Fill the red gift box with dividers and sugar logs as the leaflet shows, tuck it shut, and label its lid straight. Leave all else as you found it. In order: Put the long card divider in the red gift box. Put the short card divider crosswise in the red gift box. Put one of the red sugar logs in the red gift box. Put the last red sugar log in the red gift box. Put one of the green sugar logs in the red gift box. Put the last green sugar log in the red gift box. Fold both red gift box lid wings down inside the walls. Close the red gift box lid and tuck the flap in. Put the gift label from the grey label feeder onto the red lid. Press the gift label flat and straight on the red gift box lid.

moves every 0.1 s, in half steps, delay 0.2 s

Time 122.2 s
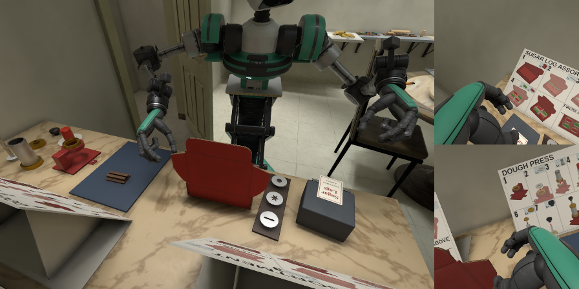C538 R463589358554562443428500431037t515521624i524573626m507573625r490541566l478539559e425559482 L587570347428562467459500591034t515478624i524429626m506429625r490460566l479461560e649586448

Rt500502500i500499500m500499500r500500501l501500500 L405540467500514500500
Rt500504500i500499500m500499500r500499500 L405542467499514502500
Rt500499500i500501500m500501500r500500501l500500501 L405542467499516502500
Rt500499500i500501500m500501500 L405540467500516500500
L407540468500516500500
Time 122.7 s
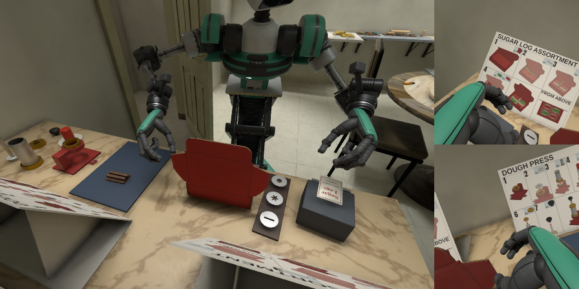C538 R463590358554562443428500431032t515524624i524570625m507571625r490540566l479539559e425559482 L564580340425561477471500596034t515478624i524429626m506429625r490460566l479461560e637589440

L410538470500514500500
L416536472499512502500
L437526480499510502500
L459518488500506500500
L481506493
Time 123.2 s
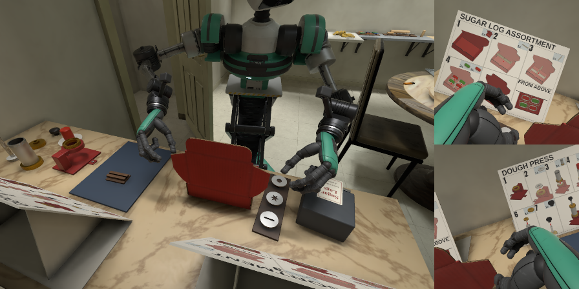C538 R463590358554562443428500431034t515522624i524571625m507571625r490540566l479539560e425559482 L540590333422561488485500599034t515478624i524429626m506429625r490460566l479461560e621590431

hold
L500500500
hold
hold
R505500498 L494500504
R512498492500498500500 L488500508
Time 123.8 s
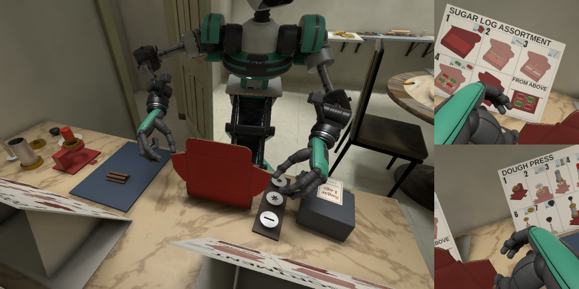C538 R463590358554562443428500431034t515522624i524571625m507571625r490540566l479539560e425559482 L536591331422562489486500599034t515478624i524429626m506429625r490460566l479461560e616589429

R522498486 L477500512500498500500
R530498483500498500500 L469498514500494500500
R533498480499498502500e512506475 L464500516500494500500
R532498482499498502500e512502475 L463500518500496500500
R526498486498498499500 L472500514500496500500
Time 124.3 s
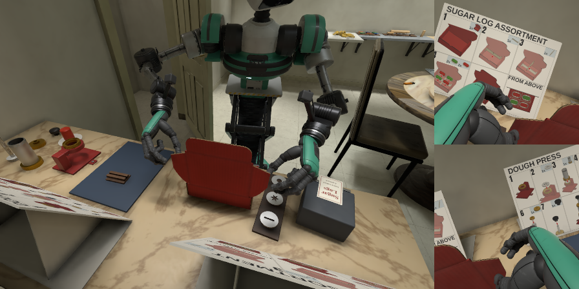C538 R469590354555562444429500430034t515522624i524571625m507571625r490540566l479539560e427561477 L530591334422562487484500599034t515478624i524429626m506429625r490460566l479461560e613591430

R518500490 L482498510
R509500495500498500500 L491500505
hold
hold
Rt500502500i500497500m500498500 Lt500497500i500504500m500502500
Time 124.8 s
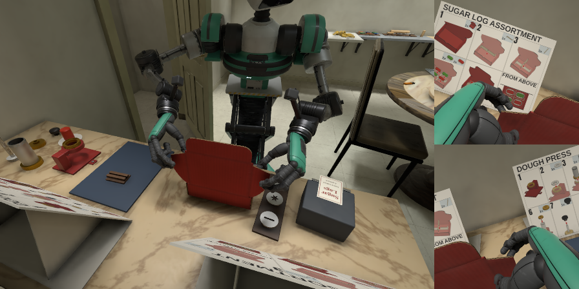C538 R473589352556561445430500429034t515522624i524571625m507571625r490540566l479539560e429562474 L526591337423562485482500598034t515478624i524429626m506429625r490460566l479461560e610592430

Rt500505500i500495500m500496500 Lt500495500i500506500m500504500
Ri500495500m500496500 Lt500495500i500506500m500504500
Rt500504500i500495500m500496500 Lt500495500i500506500m500504500
Rt500504500i500495500m500496500 Lt500496500i500506500m500504500
Ri500495500m500496500 Lt500496500i500506499m500504500
Rt500504500i500495500m500495500 Lt500496500i500506499m500504500
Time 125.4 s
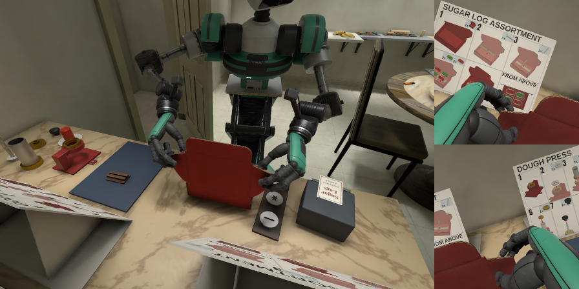C538 R473589352556561445430500429023t515528624i524565625m507566625r490540566l479539560e429562474 L526591337422562485482500598022t515472624i524437626m506434625r490460566l479461560e610592430

Rt500504500i500495500m500495500 Lt500496500i500505500m500504500
Rt500504500i500494500m500495500 Lt500496500i500504500m500504500
Rt500504500i500494500m500495500 Lt500496500i500504500m500504500
Rt500504500i500494500m500495500 Lt500495500i500505500m500504500
Rt500504500i500495499m500495500 Lt500495500i500504500m500504500
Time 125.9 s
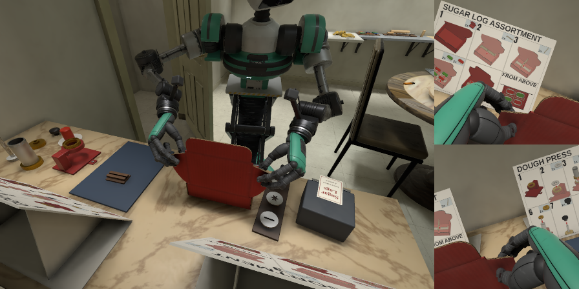C538 R473589352556561445430500429009t515534624i524556626m506559625r490540566l479539560e429562474 L526591337423562485482500598008t515466624i524445625m506440625r490460566l479461560e610592430

Rt500502500m500497500 L500498500t500500499i500503500m500505500
Rt500504499i499498499m499498499r500500499l500500499 Lt500497498m500501499
Rt501510496i498496498m499496497r500500497l500500497 Lt501491497i499504498m500502498r500500498l500500498
Rt501514495i498494498m499494496l501500497 Lt502485495i498506497m500504497r500500497l501500497
Rr500500497 Lt502485495r500500497
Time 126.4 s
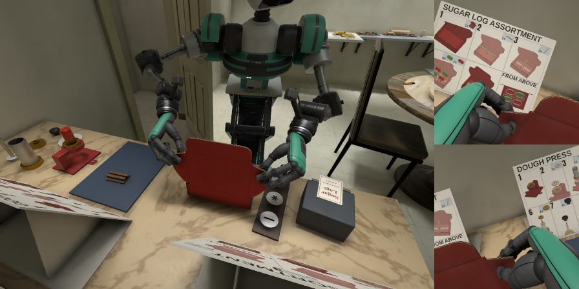C538 R473589352556561445430500429002t515536624i524551625m506555626r490540566l479539559e429562474 L526591336423562486482500598002t515464624i524449626m506444625r490460566l479461560e610592430

Ri499494498m500494497r500500497l501501497 Lt502487496m500505498r500500497l501499497
Rr500500497 Lr500500497
Rr500500497l500500498 Lm499506497r500500497l500500498
Rr500500497l500500498 Lr500500497l500500498
R499498502500502500500
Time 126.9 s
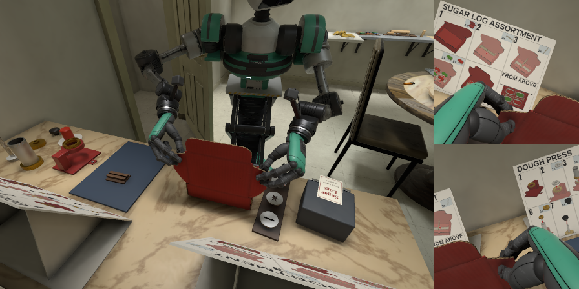C538 R474589352556561445430500429000t515538624i524550625m506555625r490540561l479540555e429562474 L525591337422562486482500598000t515461624i524449625m507444625r490460561l479460555e610592430

R500498504498504499500r500501497l500501498 L503500503499496502500r500499497l500499498
R503500508499508497500 L503500508500490504500
R505500513498516495500 L502500514502484505500
R506500516496520494500r499501499l500501499 L502502519501480507500r499499499l500499499
R509500515495522491500 L501502518501478512500
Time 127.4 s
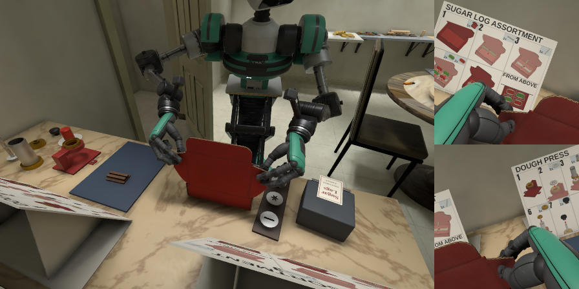C538 R474589353555560442427500432000t515537624i524550625m506555625r491541557l479541552e429563475 L526591337422560482477500597000t515461624i524449625m506444625r490459557l479459552e609594432

R512500512492524488500 L499504517500476513500
R515502511491526487500t503513496m499493497r500502499 L496504518500474515500r500498499l500500499e483528527
R517502512489528486500 L494506517499472517500e487524525
R518502508487528485500 L490506517498472519500e488518521
R522502506484528486500 L488506517498472519500e486514520
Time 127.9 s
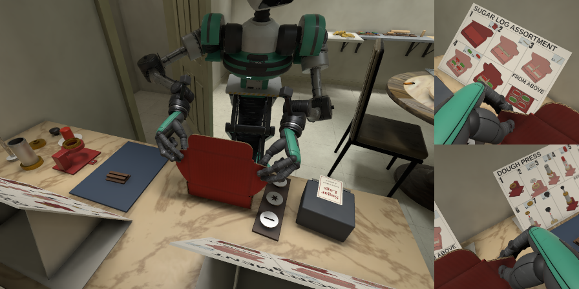C538 R475590356545551427414504449000t513539624i524550625m506556625r490543556l478542551e431569475 L526591341421551465457496590000t514460623i524449625m506442625r490457556l478458551e606601440

R524502505483528488500t505510497m500491496 L484506517496472518500t505491497i498507497m500509496e483512518
R525502503485528489500t506509497i498493497 L480506515493472516500e478512514
R529502500484526491500 L477506516491472516500e476508509
R529502498484526493500t506507498i497491496m499490495e548552476 L475506515492474514500t504493498i497510496e476502504
R530502496485524495500e558560478 L473506512492476512500e472498498
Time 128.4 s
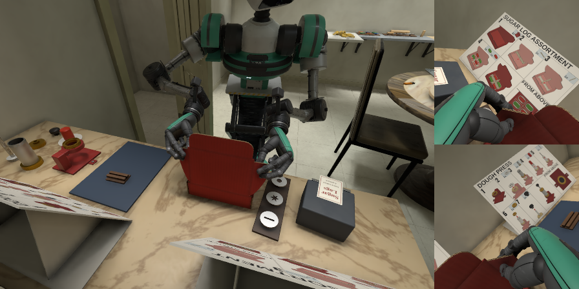C538 R478589357529537411404509473000t513542623i524552626m507557626r490543556l478542551e437578471 L525591344427536442436492576000t514457623i524447626m507442625r490457556l478458551e603604444

R528504495487522499500t505506498i497489495e562558480 L472506509491478509500e464500501
R527504495489518499500e552544482 L475506506493482506500i498510496m499506497e465502504
R522504495492512498500e542530486 L480506506494488504500
Ri496489496m499493497 L482504505m499504499
R513500495500500500500
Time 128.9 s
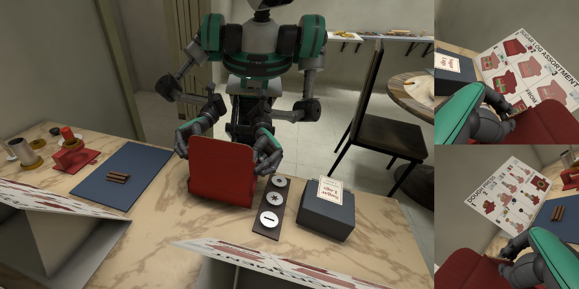C538 R481589357509525404401509493000t516540623i525554626m507554624r490543556l478542551e449590468 L522591345438525425422491561000t516459624i524445626m506445624r490457556l478458551e596604444

hold
hold
hold
R514502502 L490504508503504499500t500492497i496512496
R516506509504496500500e509514509 L493508515505504498500
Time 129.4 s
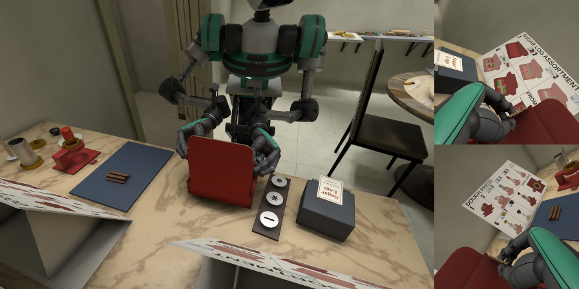C538 R481589357507524403401509495000t516540623i524554626m507555624r490543556l478542551e450590467 L522591345440524424420491560000t517459624i525444626m505444624r490457556l478458551e595604445

R518508517508496497500e515524516 L494512522508504497500
R521512521511496496500e519528520 L496514527510504498500
R520514523511496496500e519528520 L499520530511502496500
R520518523511496496500e512520517 L499522530512502497500
R519522520512496497500 L498524528513504495500t500493497i498513495m500507497
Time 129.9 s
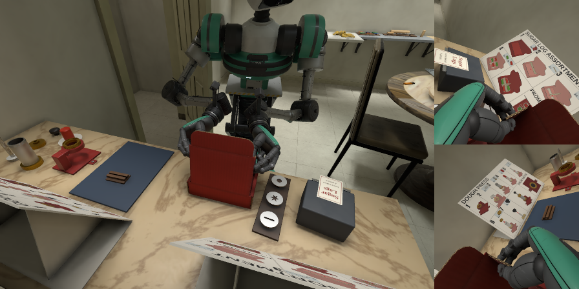C538 R483591362507529405401512496000t516540623i524554626m507555625r490543556l478542551e453595472 L523593350440529425420489559000t516459624i524444627m505443625r490457556l478458551e597606447

R518522517512496497500 L497526525513504495500
R518526517512496497500 L498526523512504497500e514502502
R518528515512496497500 L498528523512502497500e521496492
R517528512512494497500t501508497i497488495m499493497 L497528521511500494500e512498492
R515528511511494496500 L493528519510498493500e497502501
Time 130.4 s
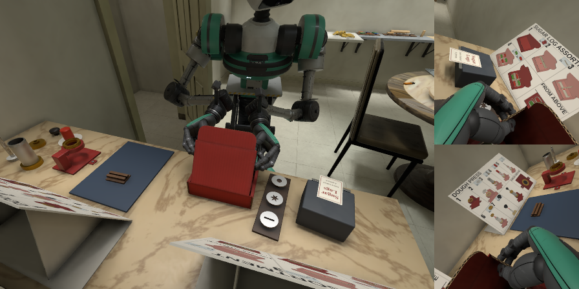C538 R485596368508537408401515497000t517540623i524554626m507555625r490543556l478542551e454597475 L525598357441537428420485558000t516460623i525445626m506444625r490457556l478458551e600607449

R513528510511494496500 L494528517510496492500t499492497m500504497
R511528509511492494500 L495526515511494490500
R508526506511488494500 L495526511511492490500
R506526505511486494500 L496526509509492489500
R505524504511484494500 L497524507510494487500
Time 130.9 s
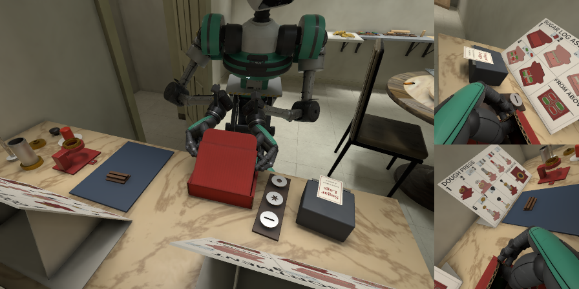C538 R486602372513544411402519494000t516538624i524553626m506554625r490543556l478542551e452598478 L527604360449546427415487551000t515460623i525446626m506445623r490457556l478458551e598607449

R503522503512484492500m499495498 L498524505512494488500t501491498i496513495m500502500
R502516501511486494500 L498518504510494492500
R502514501509488495500 L498516504508496493500
L497512501505498494500
Rt503512497i497488496
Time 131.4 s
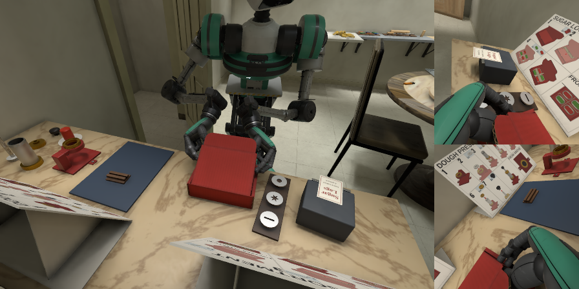C538 R486606374524550417404524487002t515536624i524553626m506554625r490543556l478542551e448597482 L528608362458554427411490544000t516461624i524447626m506446624r490457556l478458551e594607449

Lt499489496
hold
R499500497500500500500
Rt502514496i498489495m500497498
R501502498
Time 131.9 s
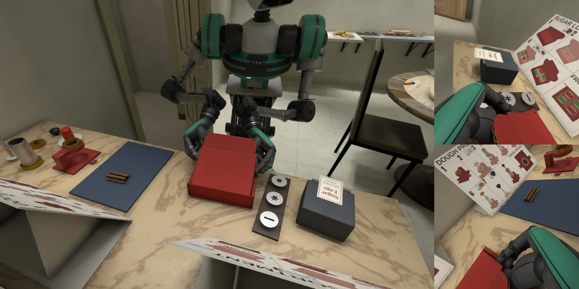C538 R485606374524550417404524487002t515535624i523552626m506553625r490543556l478542551e448597482 L528608362459555427410491544000t516461624i524448626m506446624r490457556l478458551e594607449

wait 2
Rt501508497i498492497m500498499
Rt500502500i499498500m500499500
Rt500499500i500501500m500501500 Lt498489496
Rt500498500m500502500
Rt500498500i500503500m500502500
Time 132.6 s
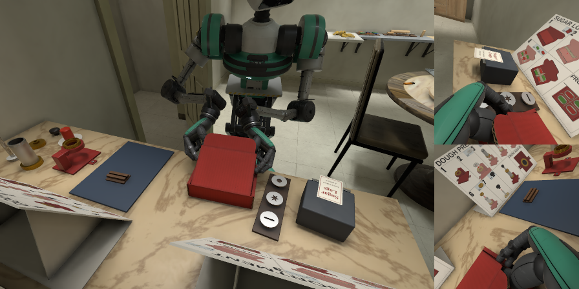C538 R485606374524550417404524487004t515535625i525553626m506554625r490543556l478542551e448597482 L528608362459555427410491543000t516461624i524448626m506446624r490457556l478458551e594607449

Rt500498500i499502500m500503500
Rt500495500i500508499m500506500r500499502l500499501 Lt497489496m500501500
Rt500497500i499509499m500506500r500496504l501497503
Ri499507500r500499505l500498505
Ri499502500m500502501r500499503l500499503
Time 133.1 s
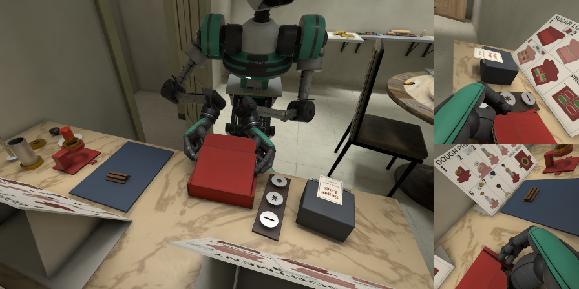C538 R486607374524550417404524486016t515530625i524561625m506561625r490542558l478540552e448597482 L528608362459555427410491543000t516461624i524448626m506446624r490457556l478458551e594607449

R502498501r500501504l500500502
R505498509503498499500l501500502
R509494519503496499500r500501503 Lm500499500
R507484532r500500502l500500502
R502476543500498500500m500501500l500500502
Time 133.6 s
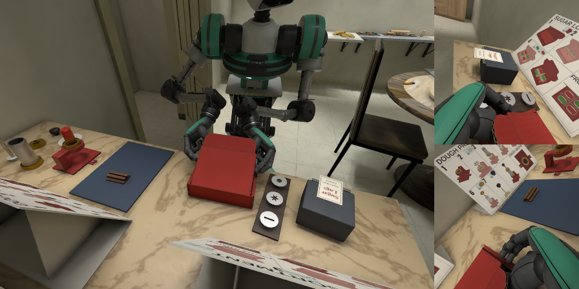C538 R487606376526551418404524485018t515530625i523563625m506563626r490542564l479539557e448597483 L528608362459555427410491543000t515461624i524448626m506446624r490457556l478458551e594607449

R486474549r500499501
R473476545501496503500t500499500i500502500m500502500r500499501l500500501e459472536
R464480532504492506500e452460533
R464482516506484511500t500498500i500503500m500502500
R473480501509478515500t500498500
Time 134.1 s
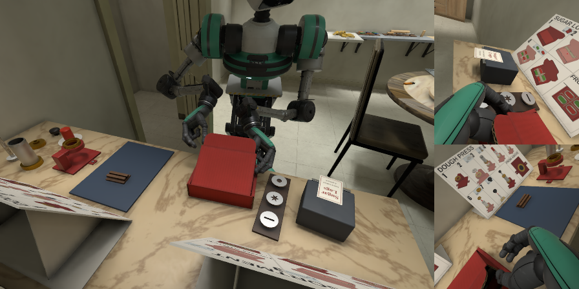C538 R483600387527552419404522482020t515529625i523565625m506565626r490541565l478539559e439591491 L528608362459555427410491543000t515461624i524448626m506446624r490457556l478458551e594607449

R484480491511472518500t500497500i500502500m500502500
R487480485511470520500
R487480485510470522500t500497500i500502500m500503500
R487480485510470522500
R490480484512470521500t500498500i500503500m500503500
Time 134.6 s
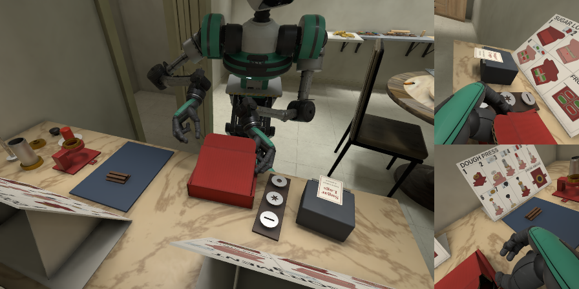C538 R478595386536564432409509461027t515526625i523568625m506568626r490541566l478539559e431581493 L528608362459555427410491543000t515461624i524448626m506446624r490457556l478458551e594607449

R490480484512470521500i500502500
R490480484511470520500t500498500i500502500m500502500
R488480483511470520500
R490480484511470520500t500497500i500502500m500502500
R490480484511470520500i500502500
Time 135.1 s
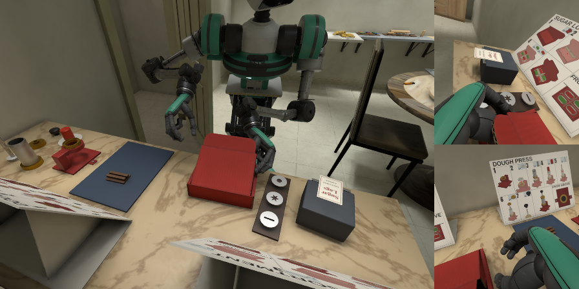C538 R475590382538577449422497437033t515523625i523571625m506571626r490541566l478539559e427573491 L528608362459555427410491543000t515461624i524448626m506446624r490457556l478458551e594607449

R490482484510470522500t500497500i500503500m500503500
R490480484512470523500
R491482485512470521500t500497500i500503500m500503500
R495484482511470520500t501497500i500503500m500503500
R498488479511470520500
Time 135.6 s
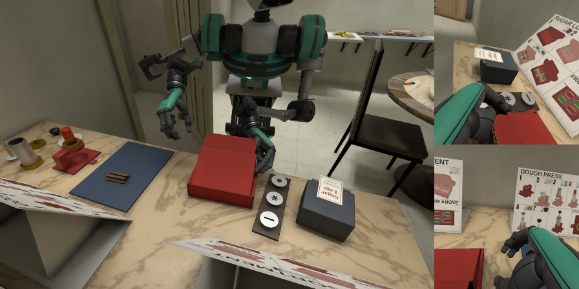C538 R473586379533589468443491418040t514519625i524574625m506575626r490541566l478539559e427569486 L528608362459555427410491543000t515461624i524448626m506446624r490457556l478458551e594607449

R505492474510470522500t500495500i500504500m500504500e509492460
R511498470510470522500t500497500i500502500m500502500
R515502467511470520500t500494500i500506500m500506500
R518504466511470520500t500498500i500503500m500502500
R518504466510470522500t500494500i500506500m500506500
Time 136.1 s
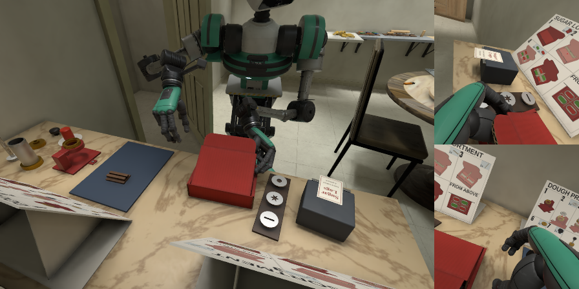C538 R474585373522596485470492405051t515514625i524580625m506580626r490541566l478539559e430567475 L528608362459555427410491543000t515461624i524448626m506446624r490457556l478458551e594607449

R518504466510470522500t500497500i500502500m500502500 Li498510495m500499501
R518504466511470520500t500493500i500507500m500507500
R518504466511470520500t500497500i500502500m500503500
R518504466510472522500t500493500i500507500m500507500
R519504467510470522500t500496500i500503500m500503500
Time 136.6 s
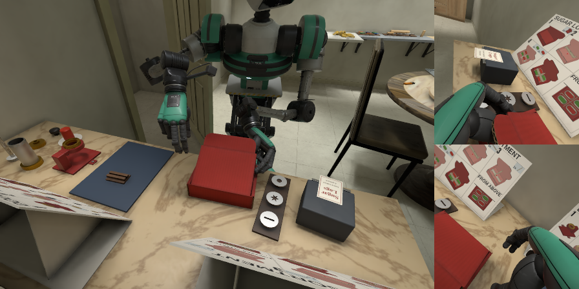C538 R478586365505600498499499400065t515507625i524587626m506587626r490541566l478539559e438566461 L528608362459555427410491543000t515461624i525448625m506446624r490457556l478458551e594607449

R519504469510470522500t500493500i500507500m500507500
R519508469511470520500t500496500i500504500m500504500
R523512469511470520500t500495500i500505500m500506500
R527518470510470522500t500496500i500504500
R530524472510470522500t500496500i500504500m500504500
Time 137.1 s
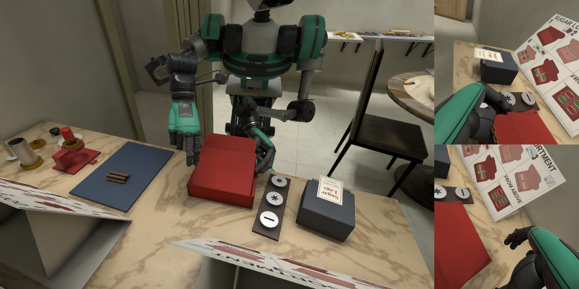C538 R483588357485599507525511404081t515499625i524595626m506595626r490541566l478539559e448562449 L528608362459555427410491543000t515461624i525448625m506446624r490457556l478458551e594607449

R534530474510472522500t500496500i500504500m500504500
R534532474509472519500t500497500i500503500
R533532476509470519500t500497500i500503500m500503500
R532530477509470519500
R530526478509474519500
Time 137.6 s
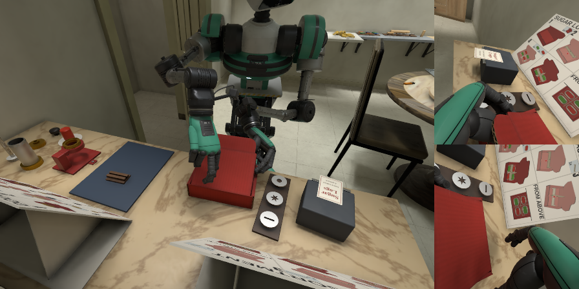C538 R490595350464593509546526415094t515493624i524602626m506601626r490541566l478539559e460559440 L528608362459555427410491543000t515461624i525448625m506446624r490457556l478458551e594607449

R523520484507482514500m500501499
R513512491503488508500
R504506495
hold
hold
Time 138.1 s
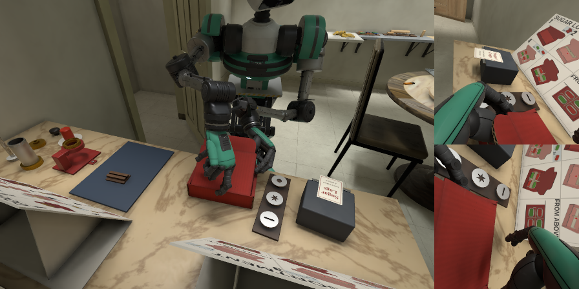C538 R495600347452588507555536425096t515492624i524603625m506602625r490541566l478539559e470557435 L528608362459555427410491543000t515461624i525448625m506446624r490457556l478458551e594607449

hold
R500500500
hold
R500502500
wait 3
R503510503502498501500 Lt499485494i496513495m500500501
R505520509502496501500 Lt501473487i494518492m499506498r500501501l501500501
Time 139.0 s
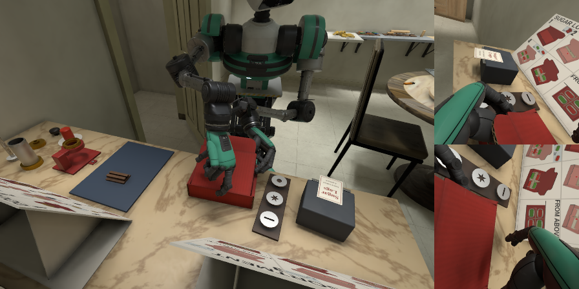C538 R495600347453588507555536425096t515492624i524603625m506602625r490541566l478539559e469558436 L528608362459555427410491543000t515461624i525448625m506446624r490457556l478458551e594607449

R506530511501496503500 Lt503465480i493522488m499511495
R506532511501496503500
R505532509 Lt503464480i492524487m500510495r500499499
R501526503502500501500 Ll500500499
R500518500e502498501
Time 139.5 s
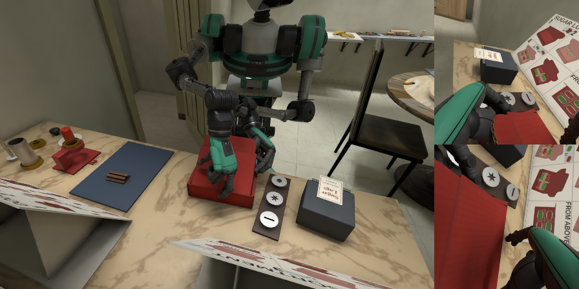C538 R496607349451587507557538427096t515492624i524603625m506602625r490541566l478539559e468561437 L527608362459555427410491543000t515460624i524448625m506447624r490457557l478458552e594607449

R500512500 Lt502472486i494519491m498507496
R500506500 Lt500490497i498506498m499502499l500500501
Lt500501500i500499500m500499500
Li500499500m501499500
Ri501499500 Lt499501499i499498499m500498500
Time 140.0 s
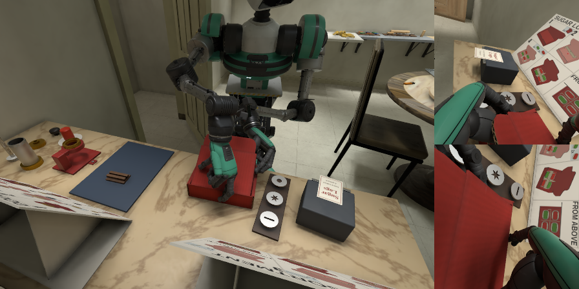C538 R496609349451587507556538427096t515492624i523603625m506602625r490541566l478539559e469561437 L528608362460555427410491543000t516462624i525447626m507447624r490457556l478458551e594607449

Lt499502499i499498499m500497500
R499502502t501500500 Lt499505500i500493500m500493501r500501502l501500501
Lt500509500i500490500m500488502r500502503l500500501
Ri502501499 Lt500509500i500493500m500487502r500503504l501502503
Ri502500500 Lt500507500m499487503r500501506l500501503
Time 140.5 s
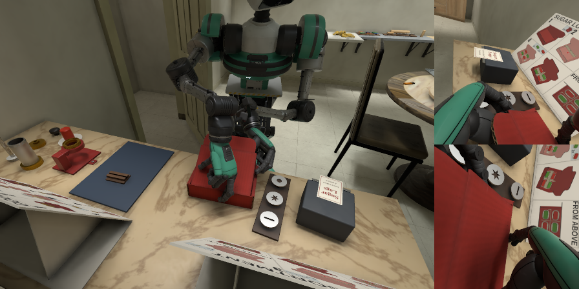C538 R496609349451587507556538427096t514491624i523602625m506602625r490541566l478539559e469561437 L527609362459555427410491544011t515467624i524440625m507443623r490458558l478458552e593607449

R500502500t502500500i502501500 L502504501m499489503r500500504l501502505
L502496510t500497500i499501500m499498501r500500505l501501505
L505486522t501487498i499504499m500507499r500500502l501501502
Rt502502500 L512478536t500498500i500500501m500502500r500501502l500500502
L522472543t500500501i501500500m500501500
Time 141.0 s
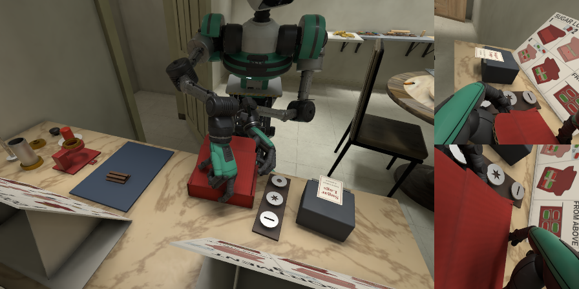C538 R496610349451587508556539427096t514490623i524603625m506602625r490541566l478539559e469561437 L528608364459556428410491544018t515469623i523438625m506433625r490459565l479461559e594607450

Rt502503500i500499500 L541472536t501491497i499505498m500505498r500500499l500500499
Rt502505501 L555476525497502497500t500501501i500499500m500502500r500500501l500500501
Ri500498501 L547480517494506489500t500501500i500500501r500500501l500500501e554502503
L527482517489512480500t500498500i500502500m500501500r500500499l500499499
R500502500i500498501 L507480519487516474500t500501500i500500499m500500501r499500500l501500500
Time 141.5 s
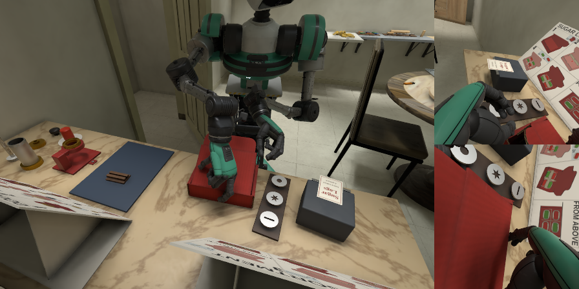C538 R496610349451587508556539427095t514492623i524603625m506602625r490541566l478539559e469561437 L538602373460556428411495546014t515466624i524438625m506437625r490460566l479461560e604610454

R499502502499498497500t503503501 L497480521485516471500t500502501i500499500m500501500
R499502502 L493478521483516470500r500500501l500500501
R500502500498500499500i499500500 L492480523483518470500m500502500
R500502500 L492482523485518471500t500496499i500501500m500502500
L493480521485518471500t500499500e529488485
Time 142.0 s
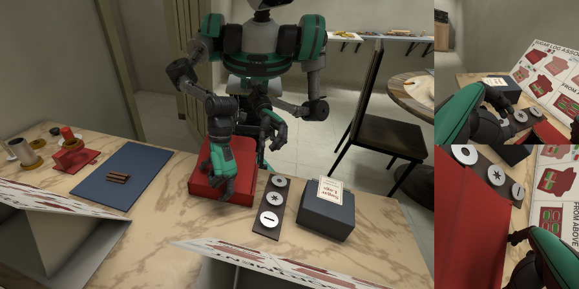C538 R496610349451587507557538427093t515494624i524601626m506602625r490541566l478539559e468562437 L539596378463556426421524557014t515468624i524439625m506438625r490460566l479461560e612608452

L493480521484518468500t500497499e530486483
L493480521484518468500t500501500i500501500m500501500e529486485
L490482522485518471500t500497499i500502499m500502499e526486487
L485486519485518471500t500501501i500501500m500501500e521486488
L475490515485518471500t500498500i500501500m500501500e514486484
